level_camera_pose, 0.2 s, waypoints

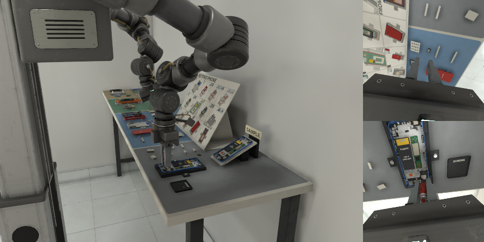R -52 386 815, 1 100 0, 43 0 -90, 15. L -95 298 1141, 32 94 15, -90 35 -26, 22. Base. Camera 430, 0 29 96, 100 0 0
R487597454501600500543500410015 L476574535532594515410535474022 B500500500

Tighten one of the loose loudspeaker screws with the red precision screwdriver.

R485597454500600500598500482000 B500500501
